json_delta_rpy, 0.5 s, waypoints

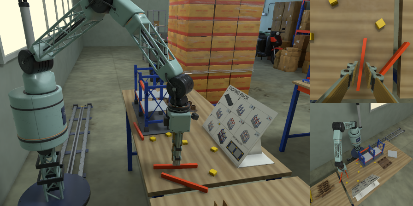R 645 -676 53, 0 0 -100, -24 -97 0, 24. Base. Camera 294 -1469 658, 28 89 -37, 96 -29 1

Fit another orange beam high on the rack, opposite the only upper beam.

{"arm": {"position": {"x": 0.3, "y": 0.0, "z": -19.5}, "rotation": {"roll": -0.1, "pitch": -0.1, "yaw": 0.0}}, "base": {"forward": 0.0, "left": 0.2, "turn_left": 0.0}}
